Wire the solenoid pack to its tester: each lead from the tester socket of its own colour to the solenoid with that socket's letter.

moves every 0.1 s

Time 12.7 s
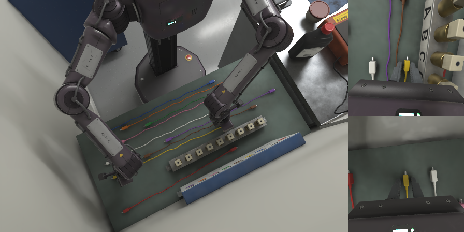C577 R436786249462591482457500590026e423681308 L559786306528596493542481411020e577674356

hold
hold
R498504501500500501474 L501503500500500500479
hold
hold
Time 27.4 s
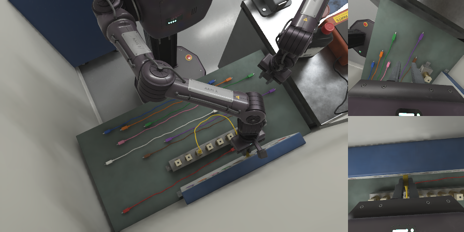C577 R569744271517592464410500456012e488664315 L593745346500600499572500430026e623661411

R504500488
R502500492 L500501498501500500500
R501500495 L500500498
R500500497
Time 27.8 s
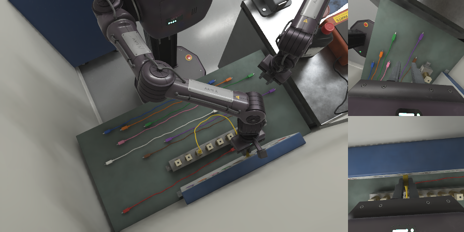C577 R569744271518591464410500456012e487664314 L594746346500600500572501430026e623661411

R499500499 L499499500
R499500500
R498500501
hold
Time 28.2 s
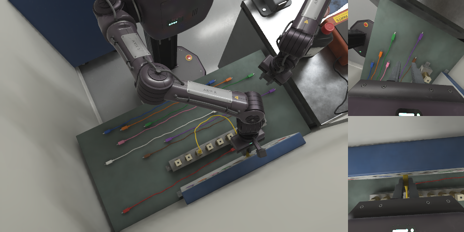C577 R569744271518591462410500456012e486663313 L594746346500600500572501430026e623661411

hold
R498500501500500500514
hold
hold
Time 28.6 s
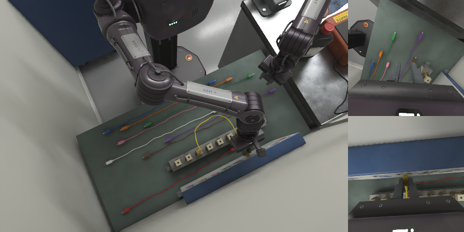C577 R569744272518591462410500456019e486663313 L594746346500600500572500430026e623661411

hold
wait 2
R498498501 L498499500
R498495502 L496498496500501499500
R496490504 L494498491501502498500e493490482
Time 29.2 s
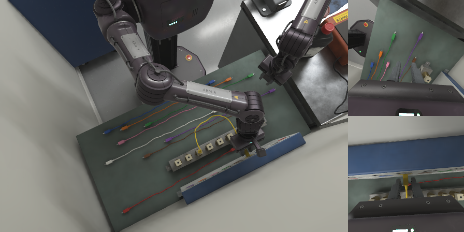C577 R569743272518591462410500456026e485663313 L593745345500600500571500430026e622660410

R492482509500501500500 L491497484503503496500e485480469
R487476513500503500500 L488495478504504495500e478475461
R478478516500506500500 L486494474504505494500e471474457
R470484518500511500500e484485498 L486495473504506494500e469479458
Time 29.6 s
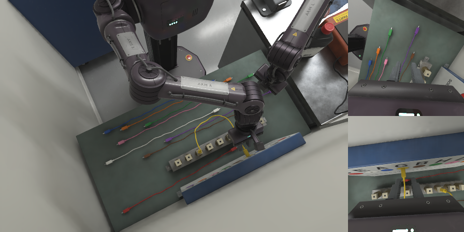C577 R565736276517591462409500459026e480657312 L590744337506600505568500427026e613650395

R463494520500515500500e484481500 L488501477504506494500e471490461
R458501520500517500500e485477504 L490508481504506494500e471495463
R456504520501518500500e487474507 L493518486504506494500e471500466
R455505520501519501500e489476509 L495525491504506494500e475508469
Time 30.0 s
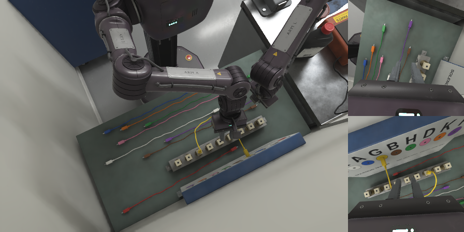C577 R546734285507591458401501484026e472646313 L585748327517598511560499420026e601647380

R456505520500519501500e491479508 L496529493504506494500
R456505519500519500500e490484506 L497530495504506493500
R456506516500519500500e489490503 L500531497504506493500
R457509511501519501500e490492503 L503530499504506494500e486525480
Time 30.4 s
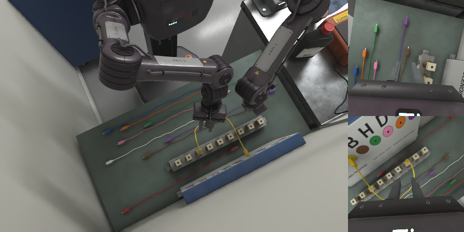C577 R527737293495591458401501513026e467638316 L584762324528595516552499415026e592654368

R459513501501519501500e490498498 L507528503504506494500
R461517492500519500500e488507492 L509525506504506494500
R461520486500518500500e487513489 L507518505503504496500
R461521483500518500500e486515489 L504511503501502498500
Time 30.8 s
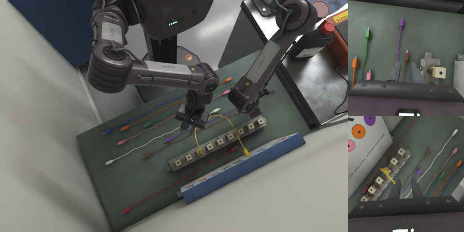C577 R510744290483591462409500540026e461640314 L587772325536591519545501411026e587661363

R462522483500519500500e486517489 L502505502500501499500
R462522483500519500500e487517490
R462521483500518501500e486518490
R463521483500518501500e485520490
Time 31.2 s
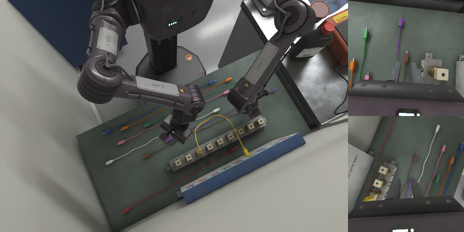C577 R493754282473591468424500565026e453647310 L588774325537591519544500410026e587662363

R465523484499518500500e487521491 L500499501
R467525485499518500500
R472528488500517500500
R478529491500516500500
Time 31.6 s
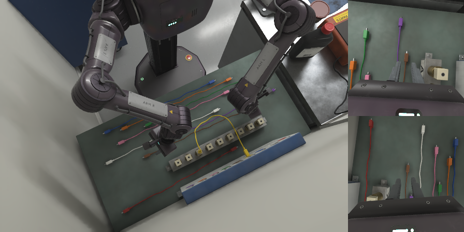C577 R478766275465591477444500583026e448656306 L588774325537591519544500410026e587662363

R486524494499512500500
R492516497499508500500
R497507500
R500501501500501500500
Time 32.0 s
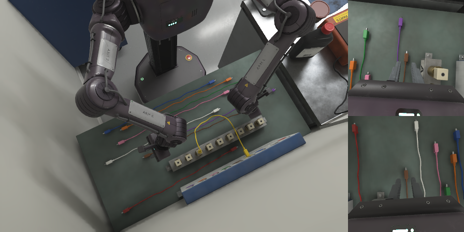C577 R474774273462591481456500590026e448662304 L588774325537591519544500410026e587662363

hold
hold
R500499502
hold
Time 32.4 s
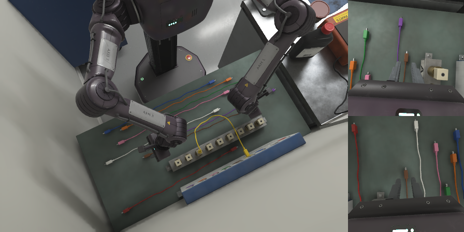C577 R474774273462591481456500590026e448662304 L588774325537591519544500410026e587662363

L501500502
hold
hold
hold
R498505500e501509498 L503505503500501500500
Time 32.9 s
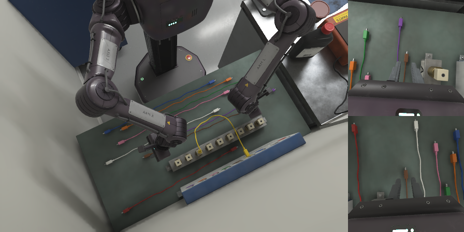C577 R474774273462591481456500590026e448662304 L588774325537591519544500410026e588662363

R496512499500501500500e497516497 L505512504
R493518498e496523496 L507518505500501500500
R492521496500501500500e495524497 L509522505500502500500
R492520497e498521498 L508520505e506519500
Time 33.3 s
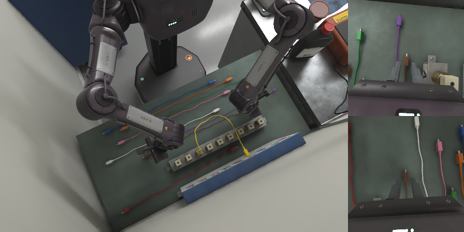C577 R471781272462591482457500590026e446670303 L591781327538591518542501409026e588667363

R494516498e498517499 L507516505e509521502
R497509499e499513499 L505510504
R498505501e497510500 L503506504
R498502501 L501502502
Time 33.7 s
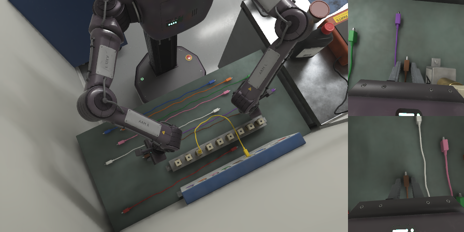C577 R470786271462591482457500591026e444675303 L593786328538591518542500409026e591672363

hold
hold
R498502501500500501474 L501502502500500499474
hold
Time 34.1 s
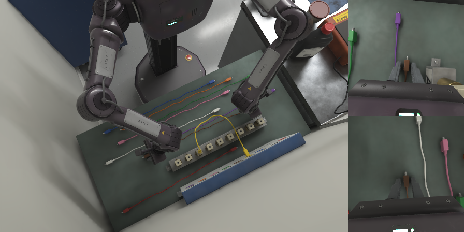C577 R470786271462591482458500591026e444675303 L593786328538591517542500409026e591672364

hold
hold
R498502502500500500500
hold
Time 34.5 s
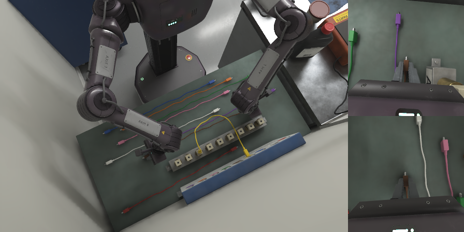C577 R470786271462591482458500591012e444675303 L593786328538591518542500409013e591672363

hold
hold
hold
R499497504 L499497503
R499490508 L496489504
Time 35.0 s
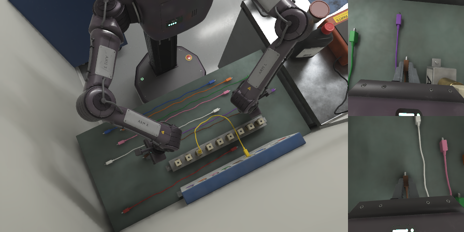C577 R469786272462591482458500591012e443675303 L593786329539591518542500409012e591672364

R502477512 L491477506
R504468516499501499500 L489468510500502500500
R509467518499503496500 L492466512500505500500
R515470518500504493500 L498468511500509501500
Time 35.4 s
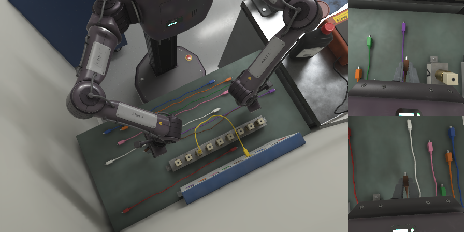C577 R472773278466592482460503592012e438669304 L589772332539591515536500407012e594663367

R523473516500506489500 L504471510500514501500e508474514
R528476515499507486500 L508473510500517500500
R530477516498508485500 L509473510500518500500
R530477516498508485500 L509473510501518500500
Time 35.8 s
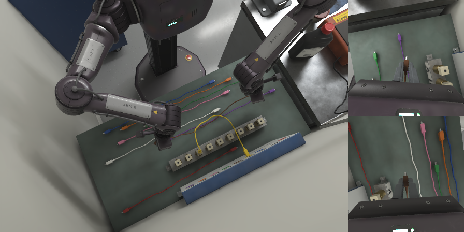C577 R484762284483597483472512595012e431665306 L592760336541591505511500401012e599652375

R530477516499508485500e489494504 L510473510500518500500
R530477515499508484500e488493505 L510474511500518500500
R530476515498508484500 L509473511500519500500
R530477515498508485500 L509474510500519500500
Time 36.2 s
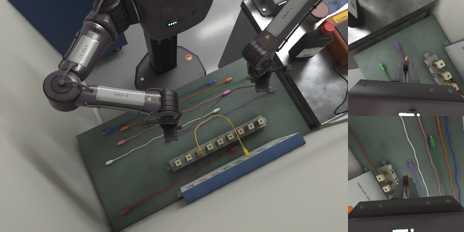C577 R498752291504598481488520597012e425662309 L596748340541591493483500402012e605642389

R531479515499507485500 L510476508500517500500
R533483516499507484500 L511479506500516500500
R535488516498508484500 L513485503500515499500
R538493516498509484500e507503497 L515490500500513499500e515508525
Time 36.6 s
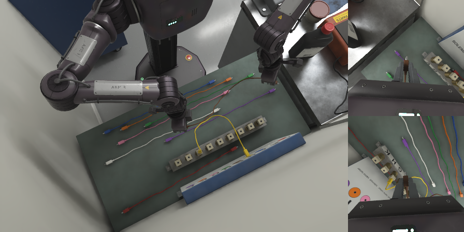C577 R513746297525594476505523597012e424663309 L602741342539591483460500409012e611639403

R539496517499509483500e511504495 L517492498500512500500e516513524
R540497518498508483500 L518494497500512500500e515514523
R540497518498508483500 L517494497500511500500e514517522
R539497518498508483500 L516494497500511500500e513520520
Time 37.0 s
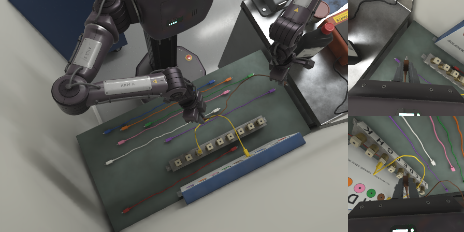C577 R531745304544585470523522595012e430665307 L609738340535591477444500417012e618645414

R539496517498508483500 L517494498500512500500e512519522
R538496517498508484500 L517494497500512500500e509515520
R538496517498508484500 L516494497500511500500e507515517
R538496517498509483500 L516494497500511499500e506515515
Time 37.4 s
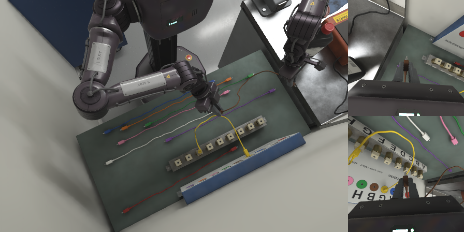C577 R548743311559571461540517590012e442670303 L617736339530591471430500428012e622653424

R537498515498509483500 L517494498500512499500e505515516
R536500511498508483500 L517494498499513500500e504515517
R533506502498508483500 L519496499499514500500e504518517
R530512493498508484500 L520497500500514500500
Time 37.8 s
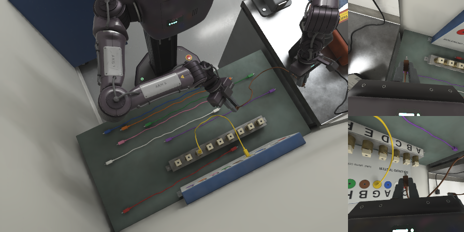C577 R564745314568553450555507583012e455677303 L626734338523591465417500444012e624660433

R528516484499507486500 L519498501500513500500
R528516478499505489500 L516498501500511499500e501511508
R528512476498503493500e528499506 L509499502500507500500e501509504
R526510478499501496500e524503506 L503499502500503500500e501505501
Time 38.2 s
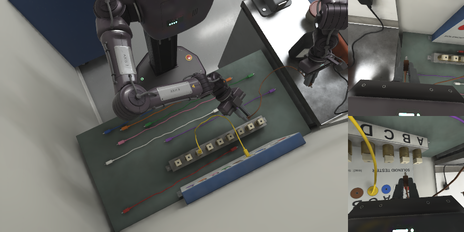C577 R578752305571542444561500579012e467679305 L632734338518591463410500456012e625665438

R520510483 Le500499497
R512511488
R505509493
R501507498
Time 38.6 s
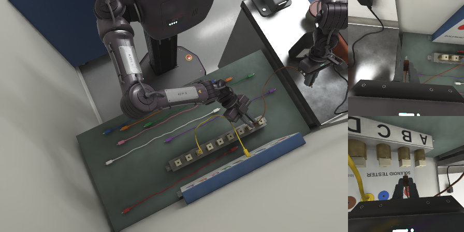C577 R583756301572542445561500579012e473681306 L632734338518591463410500456012e625665438

R499503500
hold
hold
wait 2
L497498499
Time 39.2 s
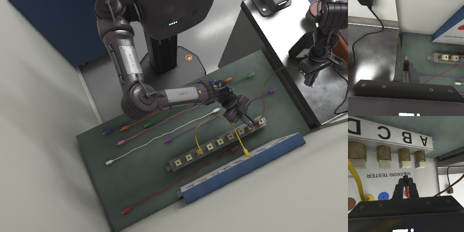C577 R583757301572542445561500579012e473682306 L632734338518591463410500456012e624665438

hold
hold
hold
R499502500
R499505500
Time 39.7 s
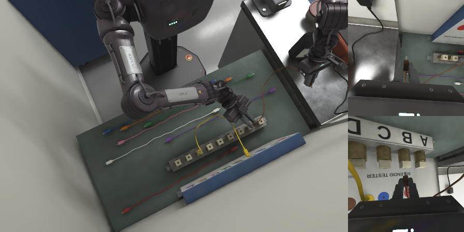C577 R583757300572542445561500579012e473682306 L632734338518591463410500456012e625665437

R499507500
R499506500
R499506501
R498505501
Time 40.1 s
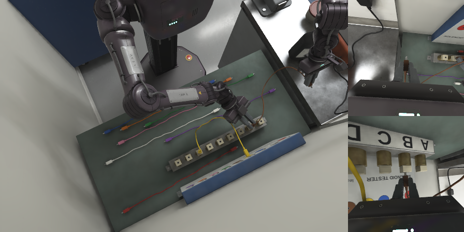C577 R583760300572542444561500579012e474683307 L632734338518591463410500456012e625665437

R498505501
hold
R498503500500500501500
hold
R498504500
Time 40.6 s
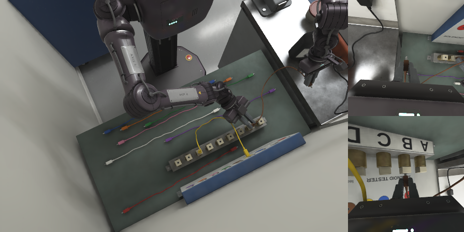C577 R583761301572541444561500579012e475684307 L632734338518591462410500456012e625665437

R498508500e505502502
R498513501
R498515501
R498514501
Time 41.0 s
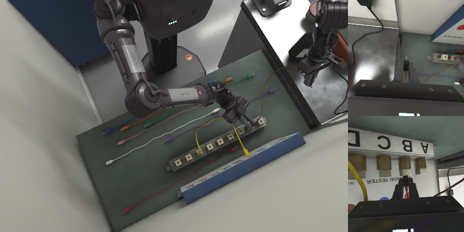C577 R583762301572540444562500579012e477684308 L632733338518591462410500456012e625665437

R498515500
R498514500
R498510500
R498506500
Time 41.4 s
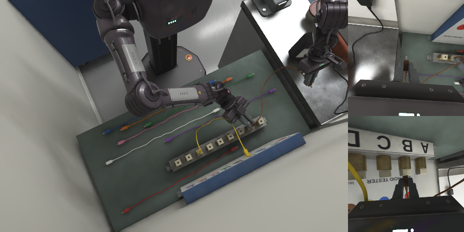C577 R583762301572540444562500579012e477684308 L632734338518591462410500456012e625665437

R498503500
R498501501
R498500501
R498499501
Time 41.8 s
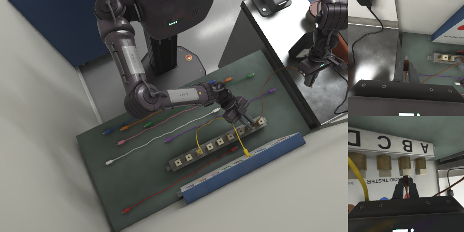C577 R583762301572542444561500579012e475684307 L632734338518591463410500456012e625665437

hold
hold
R498498501500500500514
hold
hold
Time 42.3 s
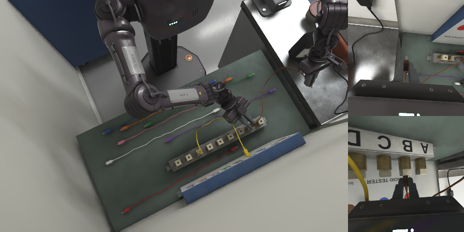C577 R583762301572542445561500579012e475684307 L632734338518591463410500456012e625665437

hold
hold
R499500500
R498499501 L498500500
